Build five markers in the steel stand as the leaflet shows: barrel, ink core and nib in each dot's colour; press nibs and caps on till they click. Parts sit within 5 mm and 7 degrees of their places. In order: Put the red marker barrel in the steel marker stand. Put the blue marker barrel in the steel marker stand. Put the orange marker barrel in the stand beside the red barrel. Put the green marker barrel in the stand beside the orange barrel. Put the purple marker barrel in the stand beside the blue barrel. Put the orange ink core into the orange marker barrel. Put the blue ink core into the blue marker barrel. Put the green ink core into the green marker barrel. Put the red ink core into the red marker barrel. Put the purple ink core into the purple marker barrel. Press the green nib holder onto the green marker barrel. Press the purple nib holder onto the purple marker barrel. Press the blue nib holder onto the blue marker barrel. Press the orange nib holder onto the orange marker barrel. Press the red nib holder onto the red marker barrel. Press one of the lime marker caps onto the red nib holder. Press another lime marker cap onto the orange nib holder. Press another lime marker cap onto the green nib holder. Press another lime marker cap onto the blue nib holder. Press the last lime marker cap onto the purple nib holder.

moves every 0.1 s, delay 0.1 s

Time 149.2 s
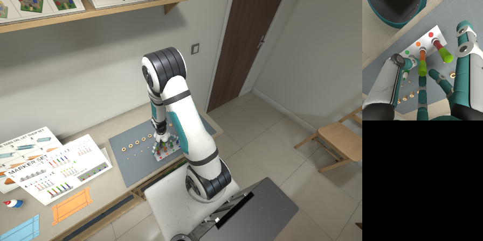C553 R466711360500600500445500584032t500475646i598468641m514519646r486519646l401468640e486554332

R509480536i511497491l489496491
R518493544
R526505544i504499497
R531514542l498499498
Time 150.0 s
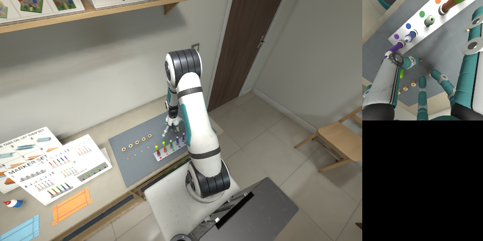C553 R485714392500600499445501584038t500473647i613464629m515521646r484522646l388463629e498560344

R533524534
R533525533
R532525532
R528523528
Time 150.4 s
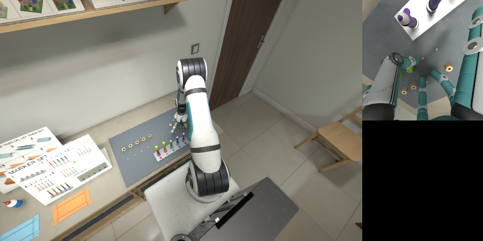C553 R499724407500600499445501584038t500473647i613464629m515521646r484522646l387463629e506572355

R523520523
R517516516
R511511509
R505505504
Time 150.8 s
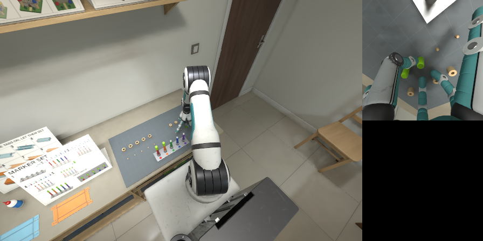C553 R508733417500600499445501584038t500473647i613464629m515521646r484522646l387463629e512585362

hold
hold
R500499499
hold
hold
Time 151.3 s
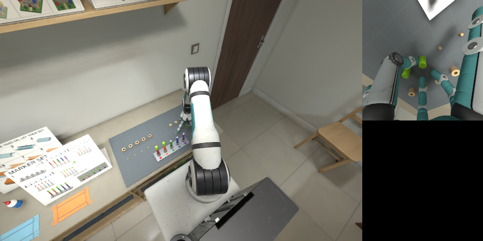C553 R508734417500600500445500584038t500473647i613464629m515521646r484522646l387463629e513585362

hold
R499499498
hold
hold
hold
